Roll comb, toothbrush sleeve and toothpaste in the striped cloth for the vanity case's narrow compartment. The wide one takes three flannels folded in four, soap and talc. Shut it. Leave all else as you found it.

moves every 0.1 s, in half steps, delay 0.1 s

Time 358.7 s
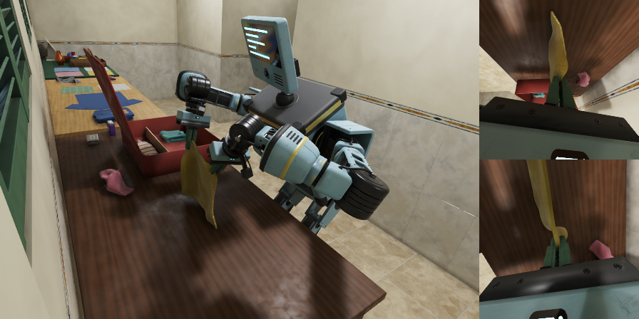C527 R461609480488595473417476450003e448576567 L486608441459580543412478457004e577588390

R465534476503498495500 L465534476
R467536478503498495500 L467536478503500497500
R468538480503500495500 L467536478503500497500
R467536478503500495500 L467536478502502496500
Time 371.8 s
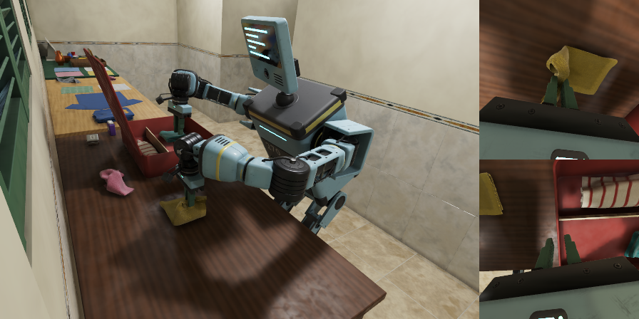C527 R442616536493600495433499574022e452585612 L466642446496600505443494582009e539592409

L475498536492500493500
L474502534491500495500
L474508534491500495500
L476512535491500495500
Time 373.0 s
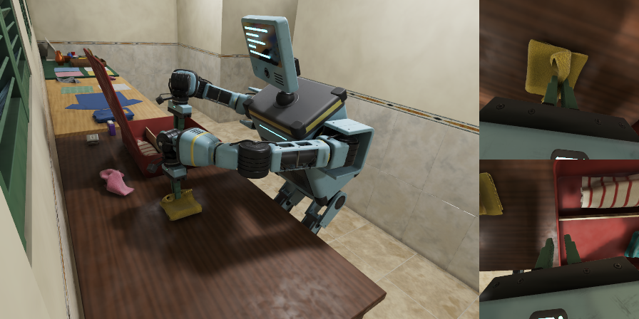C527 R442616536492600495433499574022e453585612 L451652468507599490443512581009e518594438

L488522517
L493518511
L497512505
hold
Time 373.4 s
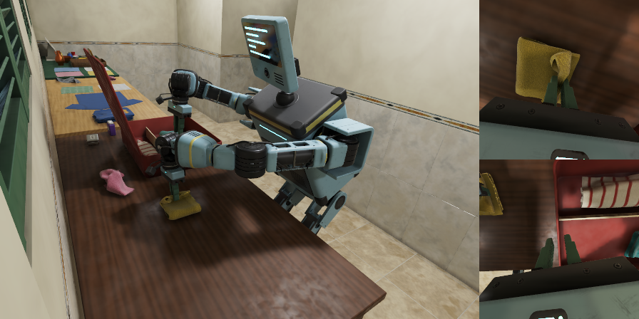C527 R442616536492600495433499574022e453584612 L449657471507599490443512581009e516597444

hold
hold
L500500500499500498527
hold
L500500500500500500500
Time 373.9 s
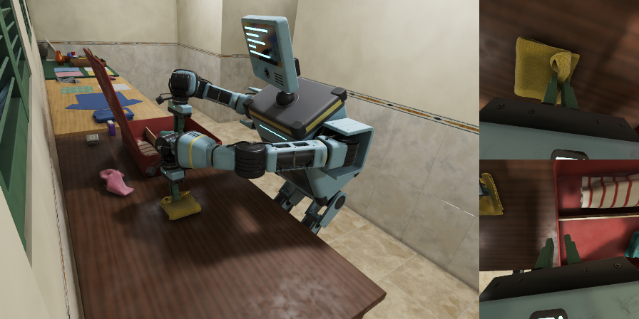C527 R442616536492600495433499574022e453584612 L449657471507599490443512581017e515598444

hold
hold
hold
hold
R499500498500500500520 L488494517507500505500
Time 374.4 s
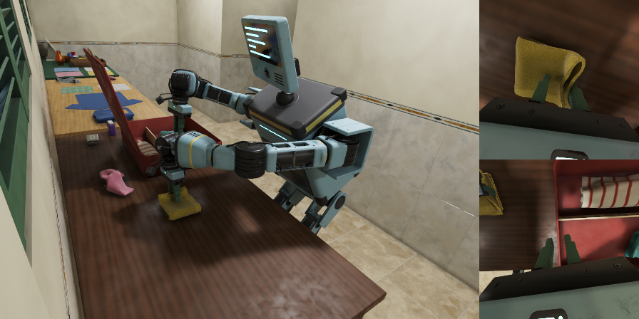C527 R442616536492600495433499574022e453585612 L449657471507599490443512581036e515598444

L476486535516500510500
R497500500 L475464539520500515500
R496500498 L481444528520502515500e508474481
R498500494 L500430503514504511500
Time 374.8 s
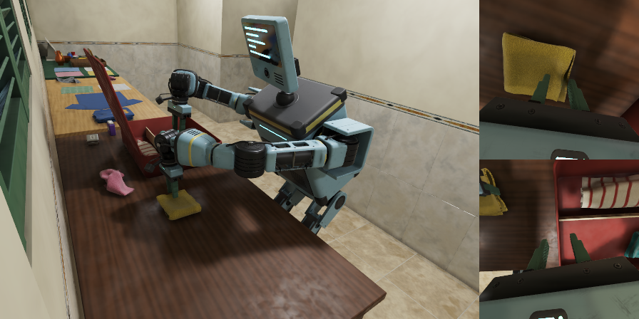C527 R441616536493600495433499574042e452585612 L446653477501600499442501582036e515597445

R501500492 L519428479509506505500
R501502486 L534434462504510502500
R502502477 L543444452503512500500
R505504468503502500500 L547454444502514499500
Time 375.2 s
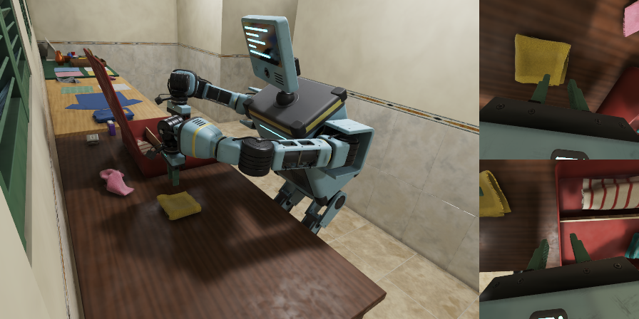C527 R441616534492600495433499574042e452584610 L449638474495600507447491584036e520590435

R506506459506502501500 L551464438499514498500e546478437
R508508452506502501500 L552470437500514500500
R508510447504504502500 L552474434502514499500
R509514444504504502500 L554480433500514497500
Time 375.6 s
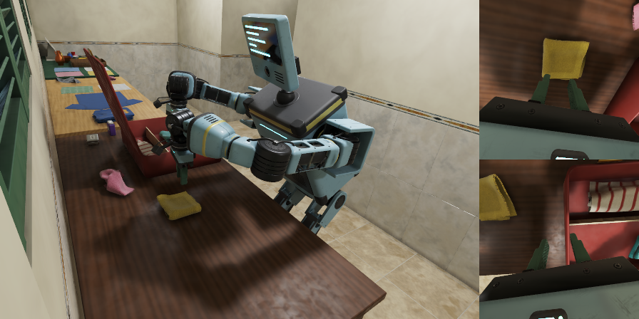C527 R442617525492600498434496575042e449582601 L459629461495600508456491589036e529586420

R511512440506504501500 L554478436499516498500
R512514436506504501500e493490428 L555478437500518500500e554490449
R516518431506502501500e497490423 L556480436499518498500
R518520426507502502500 L556480439497518497500
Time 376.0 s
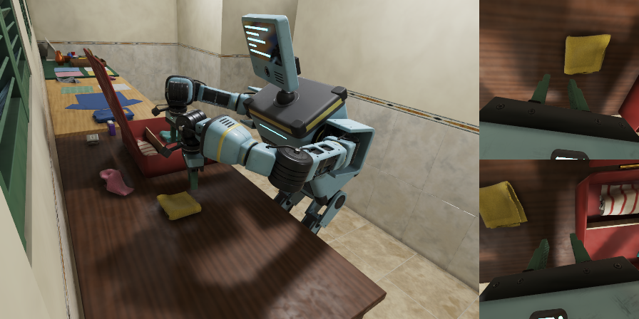C527 R444621512492600503436493577042e446581586 L471625446497600508467491594036e541585408

R517522422507504502500 L553478442496518498500
R518528421507504502500 L553486444496518498500
R519528422506502501500 L550488447493518498500
R521530421506502501500 L549488450493520498500
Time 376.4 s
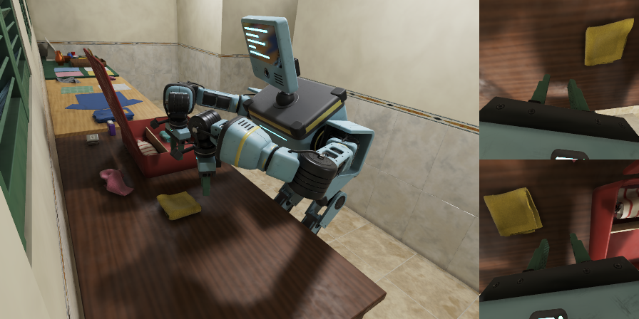C527 R448626495491599509438487578042e446582567 L483621433499600505480494598036e552584400

R522532423507504502500e525506413 L549490450493520498500
R522532423505504503500e529504415 L549496450494520499500e552496478
R524532424504502505500 L551498451496522498500e560488479
R525536426504502505500 L551498451496524498500e560486482
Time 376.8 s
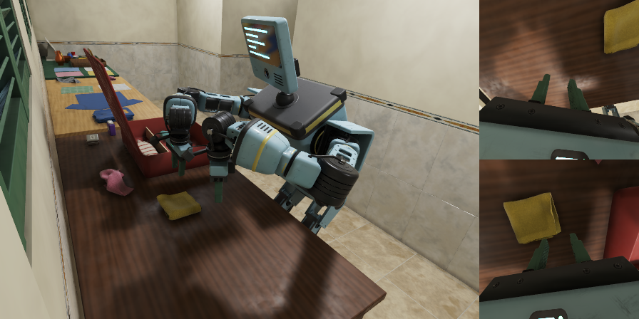C527 R452632478490599514440483578042e451583547 L493619422500600500495500600036e563584395

R525538429504504505500 L550500454496524501500e557492485
R522538436505504503500 L544502459496522501500e556500486
R522536444 L539500466497520500500
R516530456503500503500 L531498472497516500500
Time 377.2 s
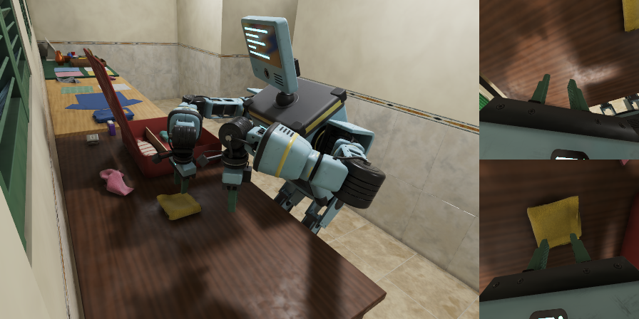C527 R457640463488598518443478579042e460587529 L504619411499600497513503599036e576582391

R512522467503502503500 L523500481497512500500
R506510482 L512500490
R502504496
hold
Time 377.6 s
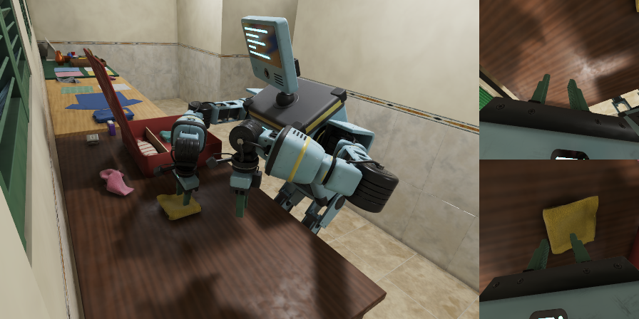C527 R459645455486597520444476579042e467590521 L509619407499600495522505597036e582583389

R500500500
hold
hold
R500508500503502503500
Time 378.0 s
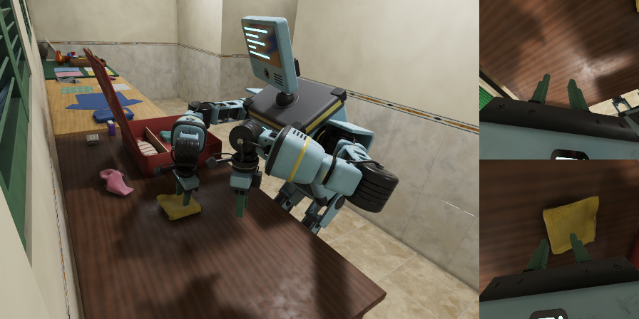C527 R459645455486597520444476579042e467590521 L509619407499600495522505597036e582583389

R500518500507504505500
R502530499509506505500
R503534497511506507500
R503536500508504507500
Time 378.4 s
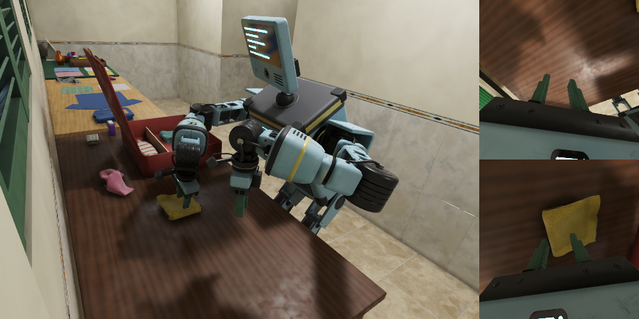C527 R459649455484596525447471580042e469593518 L509619407499600495522505597036e582583389

R501536502507502505500
R498536501505502503500
R501532502505500503500
R500524500
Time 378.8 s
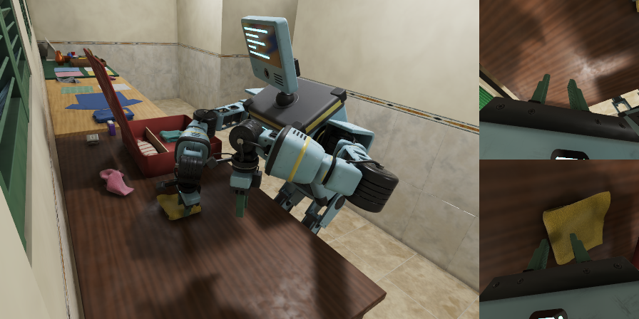C527 R460657455481593530450464579042e473597515 L509619407499600495522505597036e582583389

R500518500
R500510500
hold
hold
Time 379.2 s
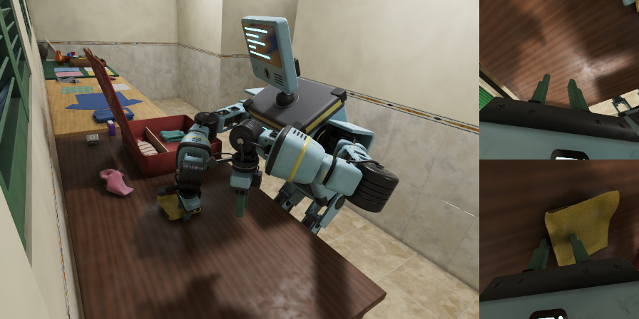C527 R460660455480593531451463579042e474599514 L509618407499600495522505597036e582583389

R500506500500500500495
hold
R498504501501500502495
hold
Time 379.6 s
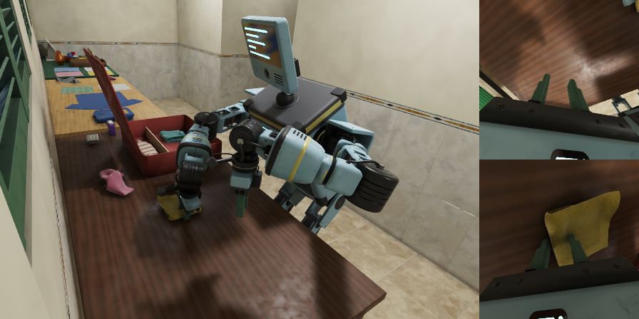C527 R460660455480593531451463579032e474600514 L509619407499600495522505597036e582583389

R500502500502500499495
hold
R500500500500500500495
hold
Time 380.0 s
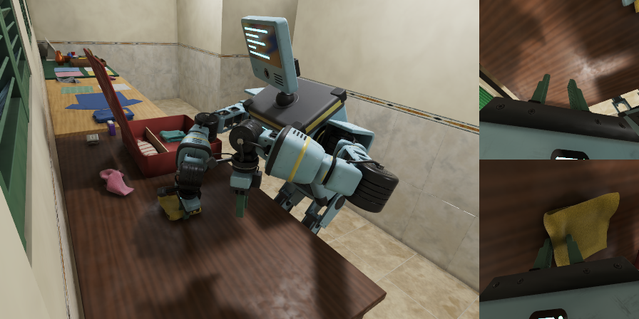C527 R460661455480593532451462578023e474600514 L509619407499600495522505598036e582583389

R500502500500500500495
hold
R500502500500500500495
hold
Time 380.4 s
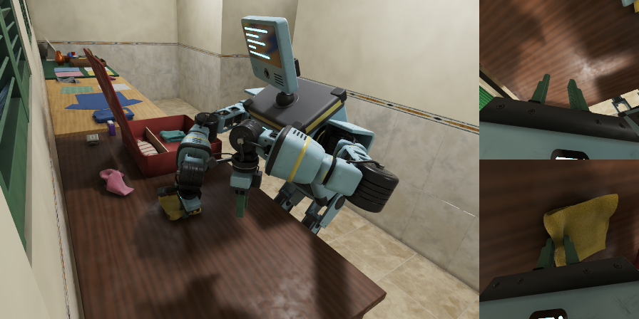C527 R460660455480593532451462578016e474600514 L509619407499600495522505598036e582583389

R498502501500500500495
hold
hold
hold
R498486501499500498494
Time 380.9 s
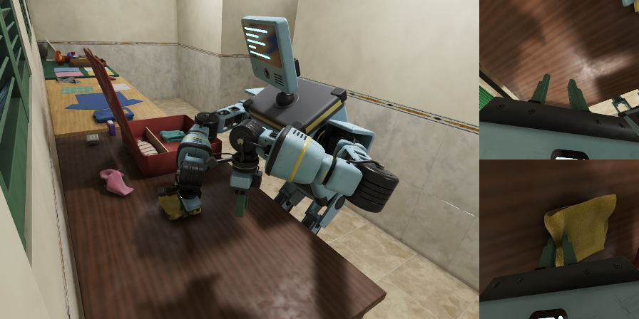C527 R460660455480593532451462578014e474600514 L509619407499600495522505598036e582583389

R497466505496500498500e483472514
R496448511495500497500
R496434514493498495500
R497430518492496496495
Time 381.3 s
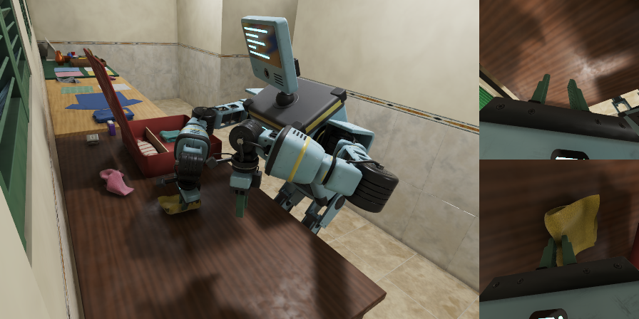C527 R459652457481594529450465579012e471595516 L509619407499600495522505597036e582583389

R496430524490492498500
R497434528490488498500
R498436530490486498500e465458549
R498438532490486498500e471456550
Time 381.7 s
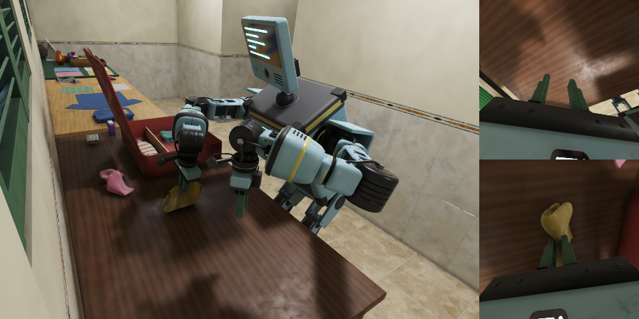C527 R459637462481596521443472578012e463587526 L509619407499600495522505598036e582583389

R499440537492486499500e474450554
R500444541493486498500e478448556
R502444544493488498500e480456558
R505448547495488497500e480470558
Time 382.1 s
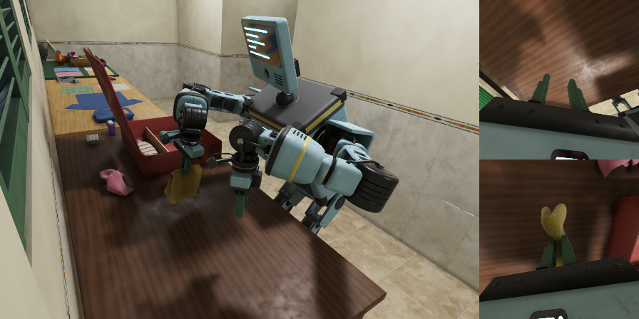C527 R459624470480597512435478573012e458576538 L509618407499600495522505598036e582583389

R506450549496488498500
R505452550496486498500
R506458555496486498500e488470561
R505460557496486498500e493462568
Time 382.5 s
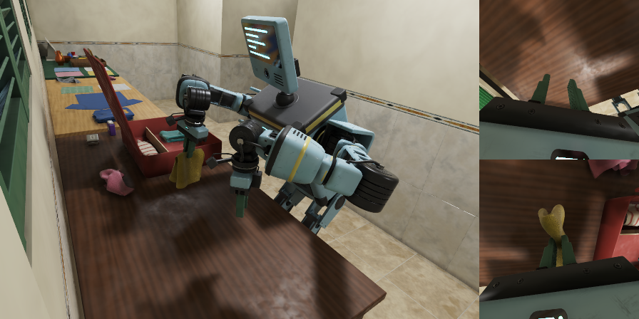C527 R461614481481598506428482567012e454570550 L509619407499600495522505598036e582583389

R508462558496486498500e494470566 L500500500
R508468555497484497500e492484563
R506474552497486497500
R504480540497490497500
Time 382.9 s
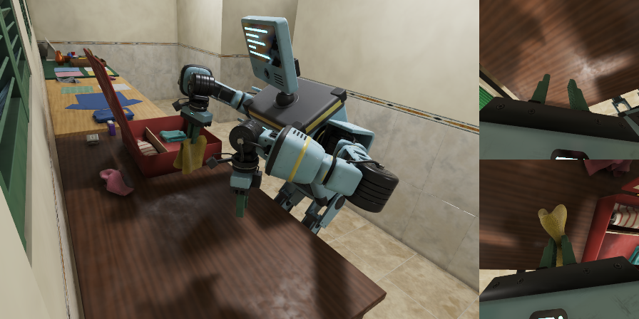C527 R463606494482598501420485559012e452564565 L509618407499600495522505598036e582583389

R504486530499492498500
R503492516
R501498504500498500500
hold
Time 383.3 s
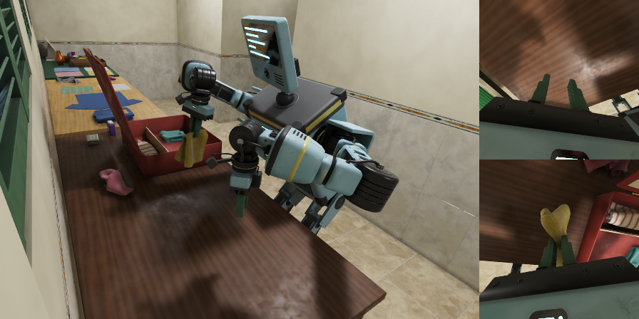C527 R463603499482598499418486555012e451564572 L509619407499600495522505598036e582583389

hold
hold
R500500500
hold
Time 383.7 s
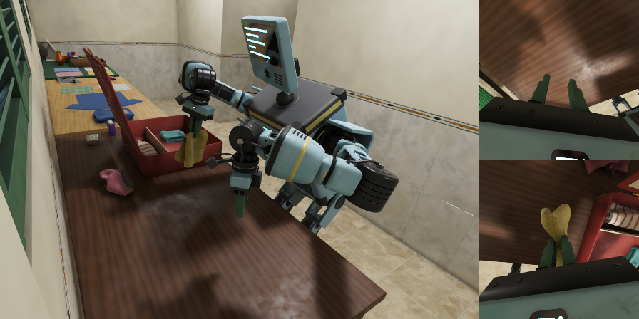C527 R463603499482598499418486555012e451564572 L509619407499600495522505598036e582583389

hold
hold
hold
hold
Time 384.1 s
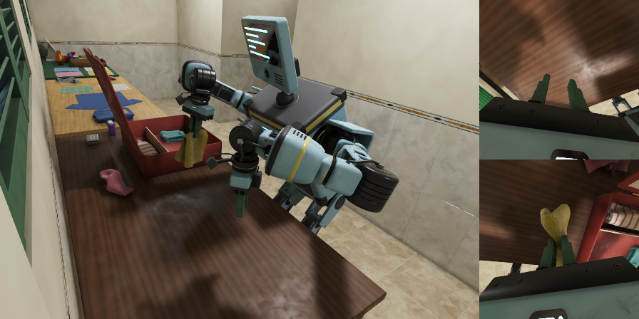C527 R463603499482598499418486555012e451564572 L509619407499600495522505598036e582583389

hold
hold
hold
B500498495
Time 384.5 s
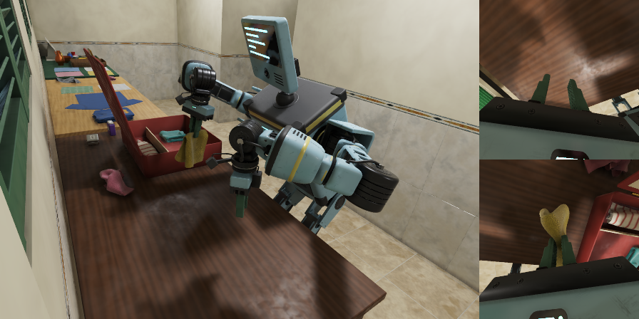C527 R463603499482598499418486555012e451564572 L509619407499600495522505597036e582583389

B499494484
B498488468
B498483453
B497478442
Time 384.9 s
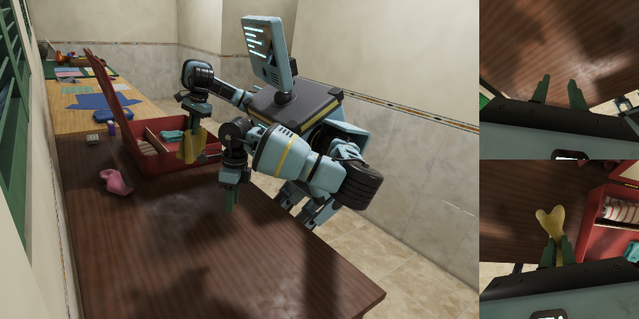C527 R460603510482598500421486560012e452564581 L499619414499600495528505596036e574583392

B496475434
B496475431
B496475432
B497477437
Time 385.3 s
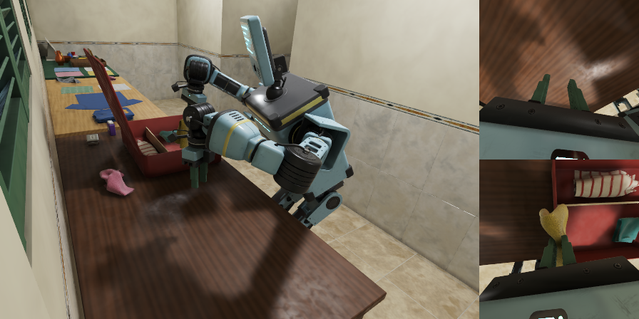C527 R454603544483598503435486575012e460564613 L473619443498600495547505588036e542583405

B497480446
B498485457
B499490472
B500496488
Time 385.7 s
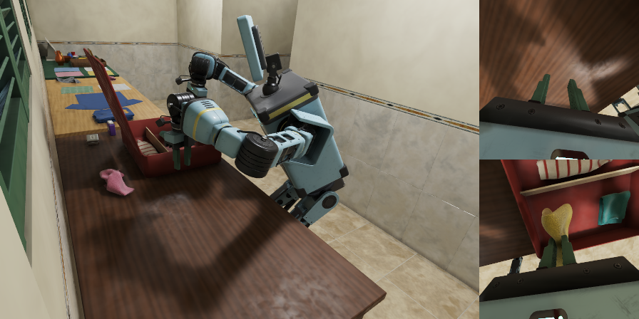C527 R453603571484598506447486584012e472564640 L457618468497600495560505580036e518583421

hold
hold
hold
hold
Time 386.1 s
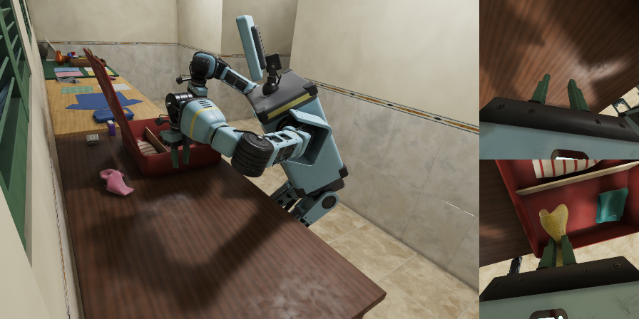C527 R454603571484598506448486584012e473564643 L456619468497600496560505580036e515583423

hold
hold
hold
hold
